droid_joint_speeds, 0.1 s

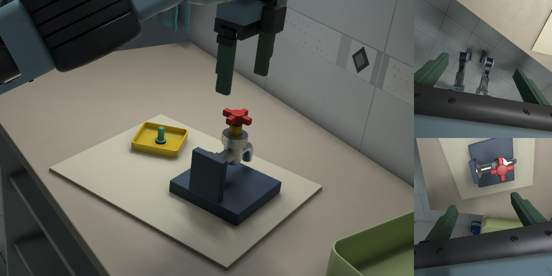R joints 7 129 31 69 123 -98 91, 520 -521 247, 0 0 -100, 100 0 0, 90. L joints 156 12 -77 88 -60 108 -96, 427 7 290, 0 0 -100, 0 -100 0, 110. Torso joints 261. Base. Camera -211 -945 603, 73 48 -48, 59 -80 10

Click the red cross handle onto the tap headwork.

done
